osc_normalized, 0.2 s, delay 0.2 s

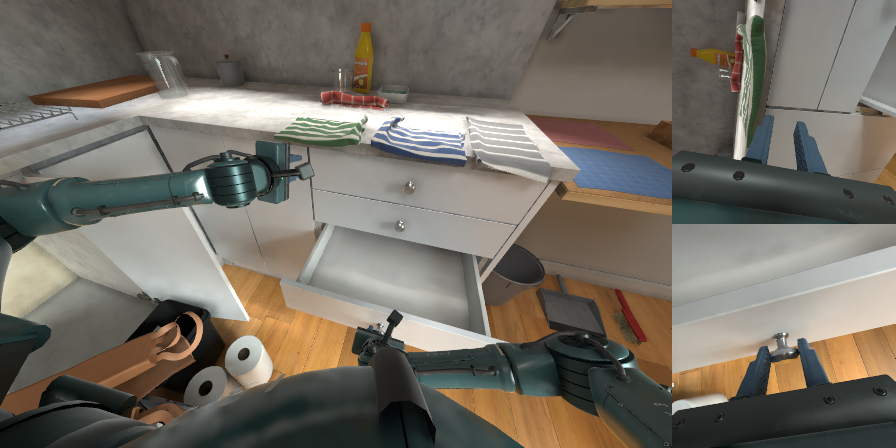R 381 -43 518, 65 -7 -75, -11 -99 -1, 34. L 555 206 894, 94 -9 -34, -34 4 -94, 26. Base. Head 12 42. Camera 111 17 1141, 73 15 -67, 21 -98 0

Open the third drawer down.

[0.000, 0.000, 0.000, 0.000, 0.000, 0.000, 0.99, 0.000, 0.000, 0.000, 0.000, 0.000, 0.000, 0.52, -0.073, 0.006, 0.000, 0.000, 0.000]
